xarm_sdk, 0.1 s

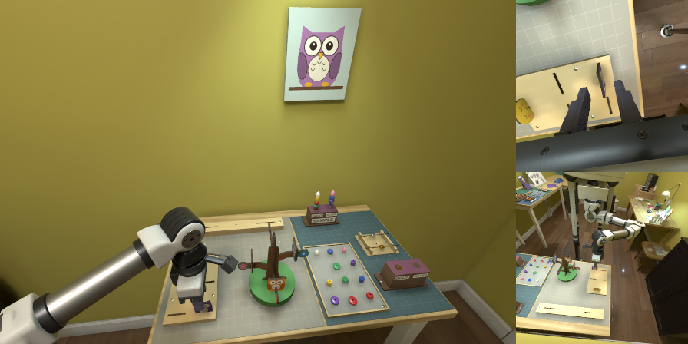R 587 4 82, 0 -1 -100, -98 22 -1, 33. Base. Camera 255 -29 605, 82 -28 -50, -32 -95 0
arm.set_servo_cartesian([586.6, 4.3, 82.3, -179.7, -0.7, -102.6])
arm.set_gripper_position(257)
base.move(0.0, 0.0, 0.0)

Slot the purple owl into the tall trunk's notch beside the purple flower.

arm.set_servo_cartesian([587.6, 3.9, 72.3, -179.7, -0.7, -102.5])
